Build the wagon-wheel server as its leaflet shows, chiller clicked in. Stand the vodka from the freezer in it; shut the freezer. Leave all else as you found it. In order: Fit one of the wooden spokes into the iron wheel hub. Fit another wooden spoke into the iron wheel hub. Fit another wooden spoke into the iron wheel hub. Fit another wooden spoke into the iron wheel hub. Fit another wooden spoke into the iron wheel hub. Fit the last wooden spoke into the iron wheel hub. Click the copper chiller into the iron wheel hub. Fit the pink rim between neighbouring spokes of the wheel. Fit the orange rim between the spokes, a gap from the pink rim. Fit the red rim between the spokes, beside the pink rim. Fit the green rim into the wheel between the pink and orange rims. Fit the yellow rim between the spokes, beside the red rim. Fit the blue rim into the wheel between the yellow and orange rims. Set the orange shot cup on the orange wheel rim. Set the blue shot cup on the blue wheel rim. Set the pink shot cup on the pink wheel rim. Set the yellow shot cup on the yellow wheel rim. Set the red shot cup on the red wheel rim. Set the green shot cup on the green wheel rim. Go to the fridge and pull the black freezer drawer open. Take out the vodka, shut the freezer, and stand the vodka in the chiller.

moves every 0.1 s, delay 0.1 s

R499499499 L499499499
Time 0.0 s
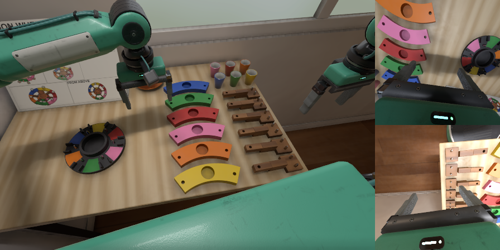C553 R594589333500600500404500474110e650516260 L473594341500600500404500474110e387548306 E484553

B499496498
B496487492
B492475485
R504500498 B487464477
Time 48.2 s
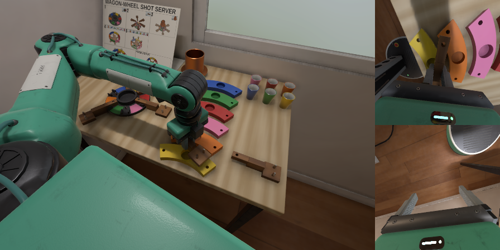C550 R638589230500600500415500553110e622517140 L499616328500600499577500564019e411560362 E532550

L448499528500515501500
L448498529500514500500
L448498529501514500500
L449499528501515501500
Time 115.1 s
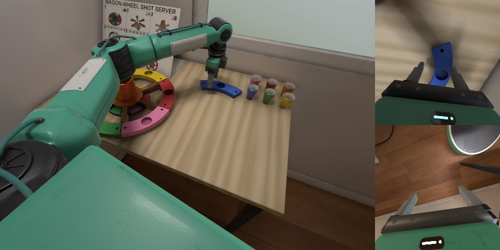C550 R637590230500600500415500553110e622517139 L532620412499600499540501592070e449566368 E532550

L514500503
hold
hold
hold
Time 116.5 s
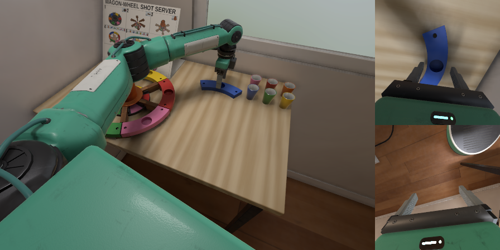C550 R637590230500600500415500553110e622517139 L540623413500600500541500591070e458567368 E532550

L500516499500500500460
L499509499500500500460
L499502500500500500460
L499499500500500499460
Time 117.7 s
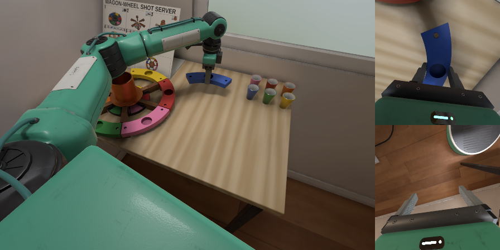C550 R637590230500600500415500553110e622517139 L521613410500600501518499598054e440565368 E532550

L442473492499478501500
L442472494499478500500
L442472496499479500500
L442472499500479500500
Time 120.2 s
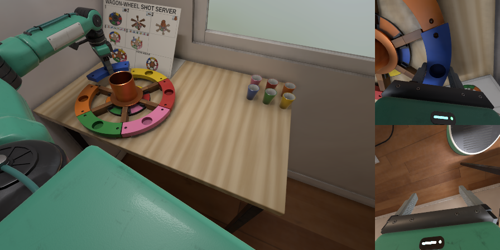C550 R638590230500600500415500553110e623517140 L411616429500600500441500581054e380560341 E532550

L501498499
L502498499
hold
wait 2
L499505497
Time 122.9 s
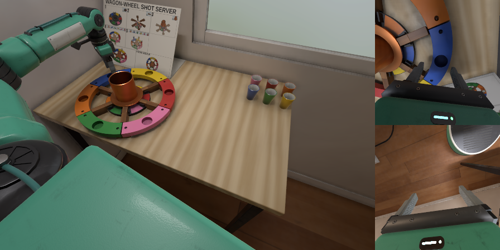C550 R638590230500600500415500553110e623517140 L416613428501600501442500581071e379560340 E532550

L558495492502502496500
L560499492502501495500
L561498492502501495494
L560498492503501495500
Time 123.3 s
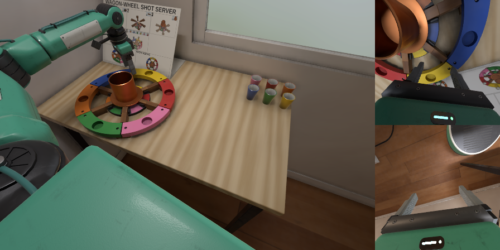C550 R638590230500600500415500553110e623517140 L440611424507600504443501582071e383560344 E532550

L561498492503501495500e518503514
L560498491502501495500e521502516
L559497492502502495500e524504517
L559498492503502495500e524504516
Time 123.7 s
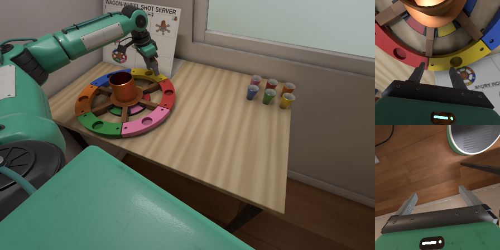C550 R638590230500600500415500553110e623517140 L467611421514599507445502583065e391561350 E532550

L559498492503501495500
L560498492503501496500
L560497492503501495500
L560498492503501495500
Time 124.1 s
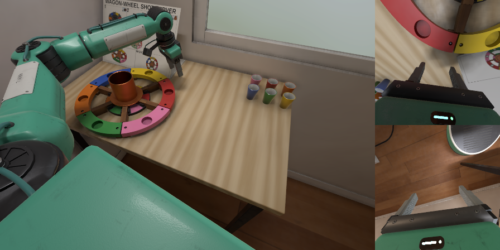C550 R638589230500600500415500553110e622517139 L493610417521597511446502584065e403563357 E532550

L559498492503501495500e536503515
L560498492503502496500e539503514
L559497492503501496500e541503513
L559498492503501495500e541504511
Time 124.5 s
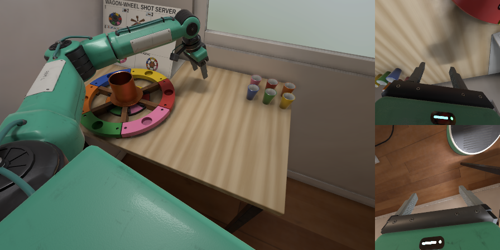C550 R638590230500600500415500553110e622517139 L519610414527595515448502586065e418565364 E532550

L559498492503501495500e542503509
L558498492503501495500
L559498492503501495500
L559498492503501496500
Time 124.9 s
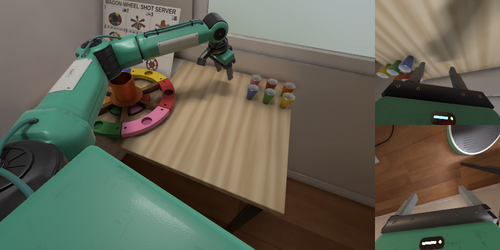C550 R638590230500600500415500553110e622517139 L545609410534592518449502586065e437566368 E532550

L559497492503501495500
L558497492503502495500e547501498
L558498492503501495500e550498496
L559497493504501495500
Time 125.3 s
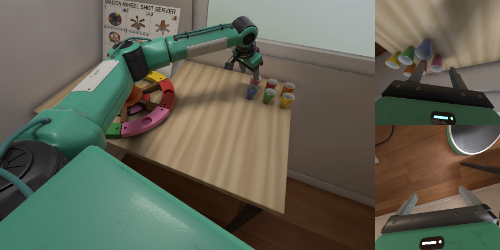C550 R637590230500600500415500553110e622517139 L572609407540589521451501587065e457568368 E532550

L558497493504501496500
L558497493503501496500
L556497492503501495500
L550498493503501496500
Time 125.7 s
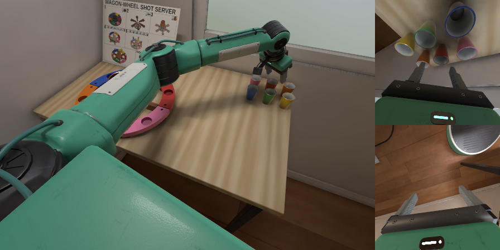C550 R637590230500600500415500553110e622517139 L598608403546586524453501588065e480568363 E532550

L540501495503501496500e541496483
L526504497e528499486
L512505500
L503503500
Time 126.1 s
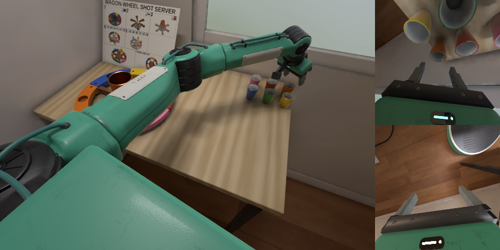C550 R637590230500600500415500553110e621517140 L613609401549583526454500589065e497567356 E532550

hold
hold
hold
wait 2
L497499500
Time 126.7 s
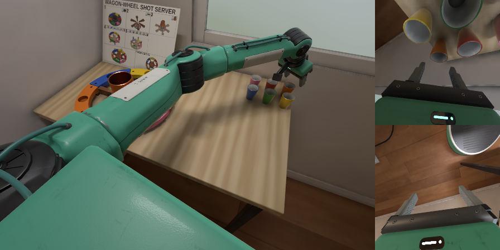C550 R637590230500600500415500553110e622517139 L614610401550583526454500589065e498567355 E532550

L496499501
hold
hold
hold
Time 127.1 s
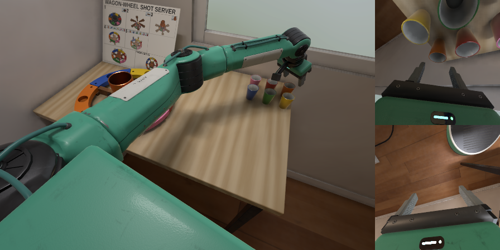C550 R637590230500600500415500553110e622517139 L613610401550583526454500589065e498568355 E532550

L500505498
L500512497501499499500
L499517498
L498518499
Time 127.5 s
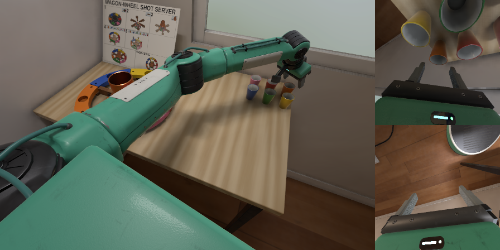C550 R637590230500600500415500553110e622517139 L614613401550582527453500588065e498569355 E532550

L498516499
L499512499500500500460
L499506500500500500460
L499501499500500500460
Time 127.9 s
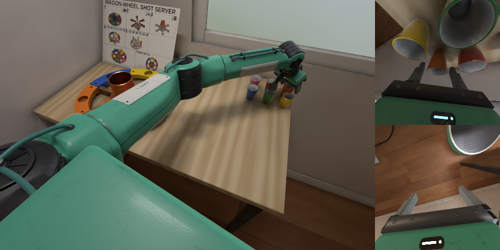C550 R637590230500600500415500553110e622517139 L614620401550582527453499588065e498573354 E532550

hold
hold
L498499500
L498499500500500499460
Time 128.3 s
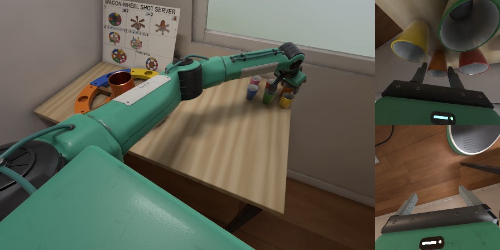C550 R637590230500600500415500553110e622517139 L614621401550582527453499588046e498573354 E532550

L498499500500500500490
L498497500500500500490
L499487499500500500490
L497474499
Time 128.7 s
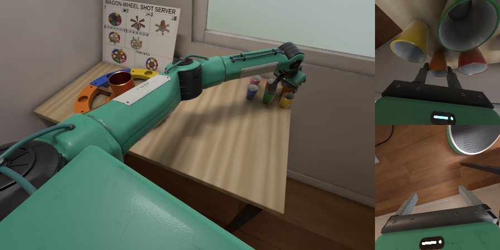C550 R637590230500600500415500553110e622517139 L613621401550582527453500588046e498573354 E532550

L493459497e494480506
L486450496e487474511
L472454493
L457465490
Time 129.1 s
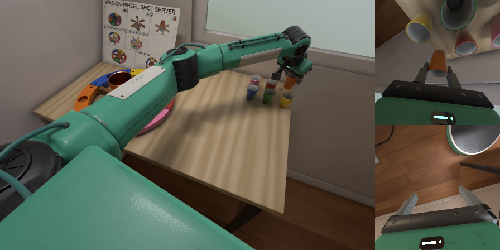C550 R637590230500600500415500553110e621517139 L611605400550582528453499588046e493565358 E532550

L446478488
L440489486
L438494485499501500500
L438495486e438501508
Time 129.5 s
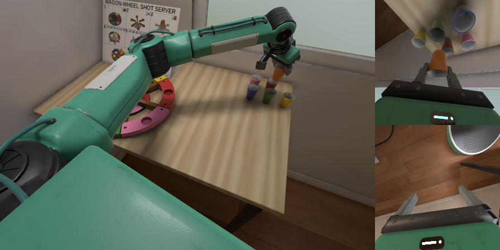C550 R637589230500600500415500553110e622517139 L590594395550582528453499588046e470563366 E532550

L437494486e438498504
L438494487
L437495488
L437495489
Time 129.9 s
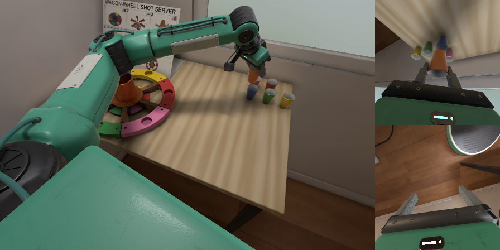C550 R638590230500600500415500553110e622517139 L563592390551582527453500588046e444563369 E532550

L437494489
L437494490e441495484
L437495491
L437494492
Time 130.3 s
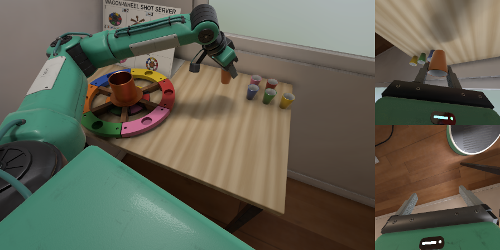C550 R638590230500600500415500553110e622517139 L537590386550582527453500588046e417562364 E532550

L437494493
L437494494
L437494495
L437494496
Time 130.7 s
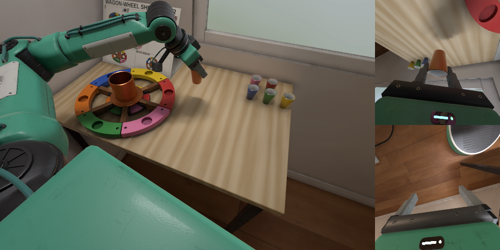C550 R638590230500600500415500553110e622517140 L510587383551582527453500588046e392560351 E532550

L437493497
L437494498
L437494500
L438494501
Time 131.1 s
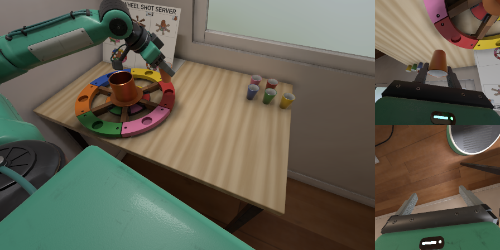C550 R638590230500600500415500553110e623517140 L483584382551582526453500588046e371556331 E532550

L438493501e472492452
L438493501
L437494503
L438496504
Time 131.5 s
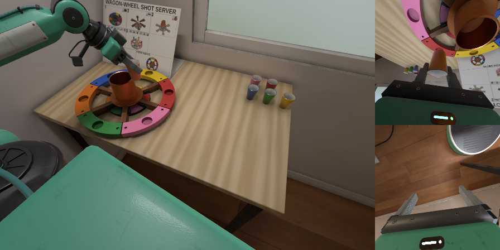C550 R638590230500600500415500553110e623517140 L456582383551582526453501588046e358552309 E532550

L439497504501500501500
L439499504e491501468
L441508505
L447520505
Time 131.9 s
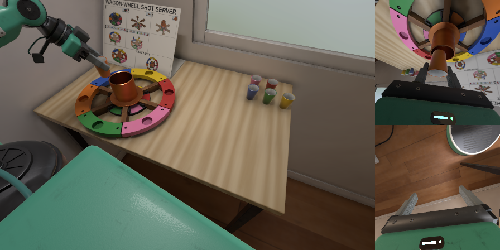C550 R638590231500600500415500553110e623517140 L429581386550582527453500588046e352551293 E532550

L452532505
L457540504
L461541504
L465537503
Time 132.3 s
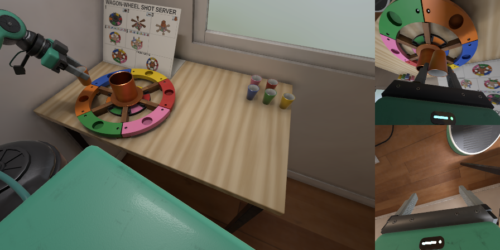C550 R638590231500600500415500553110e623517140 L408594389550582527454500589046e351551285 E532550

L473528502
L483518501
L492508500
hold
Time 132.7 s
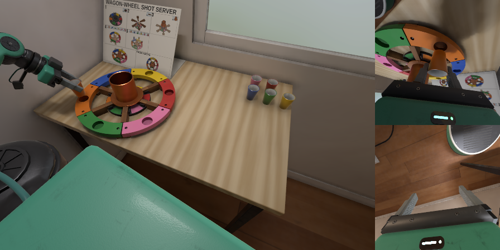C550 R638590231500600500415500553110e623517140 L396607390550582527453500589046e351552284 E532550

hold
hold
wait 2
L501499498
hold
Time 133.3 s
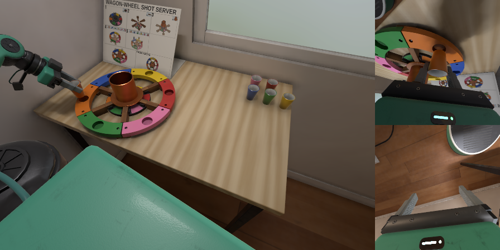C550 R638590231500600500415500553110e623517140 L395608390550582527453500588046e350552284 E532550

hold
hold
L501507498
L502514498
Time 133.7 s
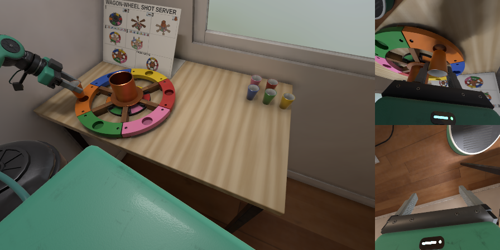C550 R638590231500600500415500553110e623517140 L395608390550582527453500588046e350552284 E532550

L502515498
L500512498
L500509499
L500507499
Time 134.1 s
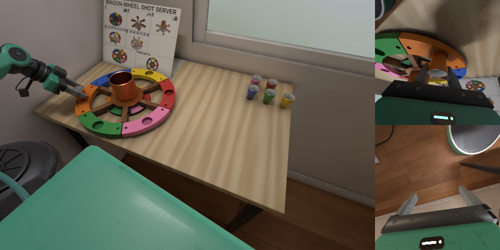C550 R638590231500600500415500553110e623517140 L396615389550582527453500588046e350552284 E532550

L500504499
hold
hold
L500500498500500500519
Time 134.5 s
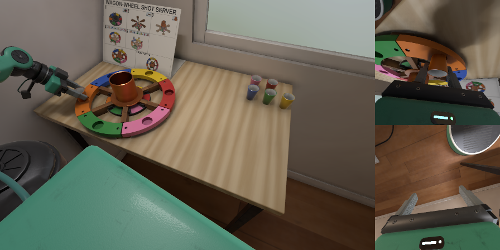C550 R638590231500600500415500553110e623517140 L396616389550582527453499588046e351552285 E532550

Le500503500
hold
hold
L500492500
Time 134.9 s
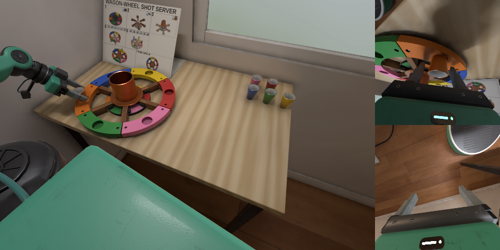C550 R638589231500600500415500553110e623517140 L396616389550582527453499588065e351553284 E532550

L500481499
L504469498
L512458497499500501500
L527459494498500502500
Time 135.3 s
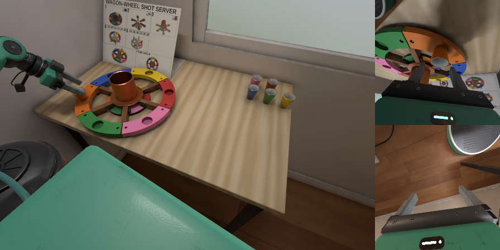C550 R638589231500600500415500553110e623517140 L397607389550582527453500588065e350552283 E532550

L544470492498500504500e501496508
L556478491498500505500e503497517
L559481491497500504500e505498525
L559485491497500504500
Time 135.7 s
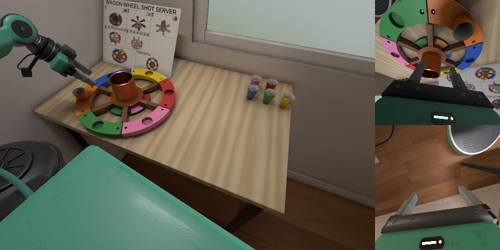C550 R638590231500600500415500553110e623517140 L417594386544586524453499588065e351549287 E532550

L559489492497500505500
L559496492497500505500
L560501493497500504500
L561504494497501504500
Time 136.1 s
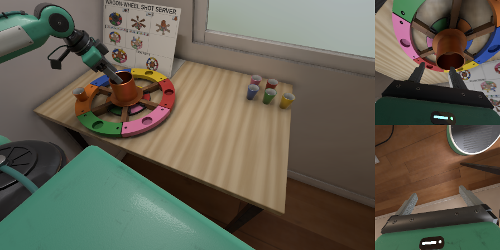C550 R638590231500600500415500553110e623517140 L446591382537591520453500588065e357550308 E532550

L561505495497501505500
L561506497497500505500
L560508498497500505500
L560509500498500505500e548513557
